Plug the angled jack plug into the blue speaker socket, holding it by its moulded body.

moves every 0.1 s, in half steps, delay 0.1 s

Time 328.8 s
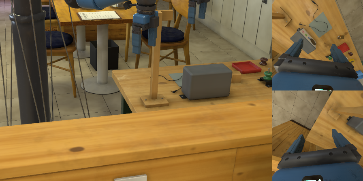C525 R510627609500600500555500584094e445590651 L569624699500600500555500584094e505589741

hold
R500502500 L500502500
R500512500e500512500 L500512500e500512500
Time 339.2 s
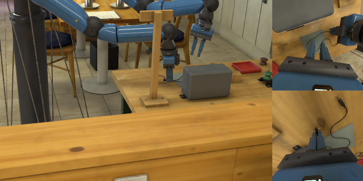C525 R544690688512599511514488598007e456633687 L570663694481597486403484520020e513621742

R513494516543552487500 L493506516492474493500
R514492517544550489500 L491506517491474496500
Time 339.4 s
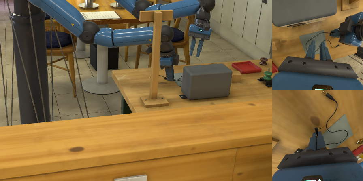C525 R545690689522595523532471590005e453638684 L569664696485597481401487510020e510627745

R514494517547548490500 L491506517489474497500
R513492516549548493500 L491504517488476495500
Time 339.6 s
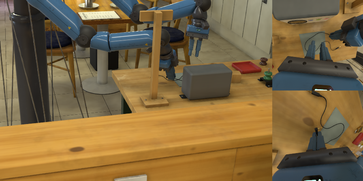C525 R546689691531589533547455576005e449641683 L568664698489597476401489501020e507633747

R514490513550546495500 L490502515486476496500
R516490512550546495500 L487502514485476497500
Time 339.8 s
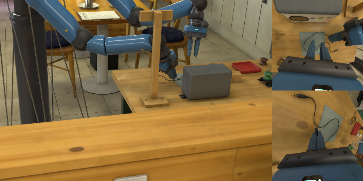C525 R548688693540581542558441557005e446645681 L567665699494595471401491492020e504638750

R518490513551544497500 L489502513483476498500
R519488510552544499500 L489502513484478500500
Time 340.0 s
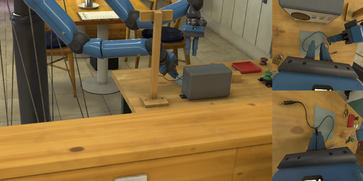C525 R550687694550572549565432534005e442647680 L566665701498594465402491483020e501642754

R519488510551542501500 L489502513484478500500
R521488509554542502500 L486502512483478498500
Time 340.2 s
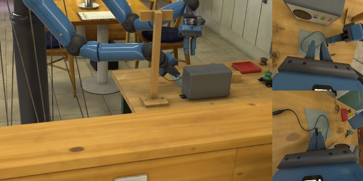C525 R552686695559561553568427509005e439650680 L565665702501591459404490475020e498646756

R521488509555540504500 L487502510481478499500
R520486507553540505500 L487502510484480500500
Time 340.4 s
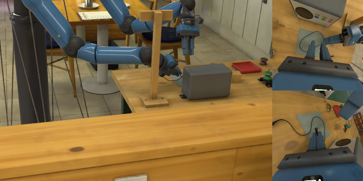C525 R555684696567551554568429483005e437652680 L564666704506588453406489467020e494650759

R519488505554540507500 L489504509491488500500
R521488504554538507500 L492508507
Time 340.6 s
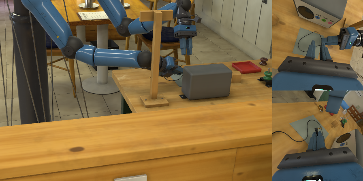C525 R557683697574541553565436458005e435653681 L562666705510585449409487461020e491653762

R520490503555536508500 L496510500
R518490504555536508500 L497512495
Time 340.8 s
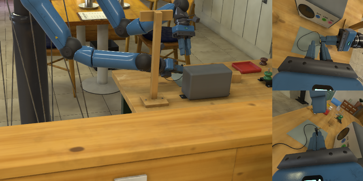C525 R559682697581532549559449437005e434654682 L561667706511584448410486459020e489654763

R515490503551532508500 L500514491
R513492502542526506500 L501514493
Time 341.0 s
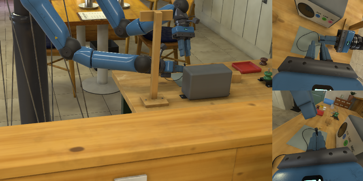C525 R561681698586525544550467420005e432655684 L561668705510585448410486459020e489655763

R507496501524516502500 L501512493
R503498501 L501512493
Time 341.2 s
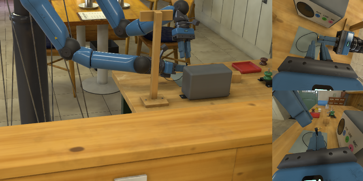C525 R563680698590520539542482411005e432656685 L561670704510585448410486459020e489655763

L502508495
hold
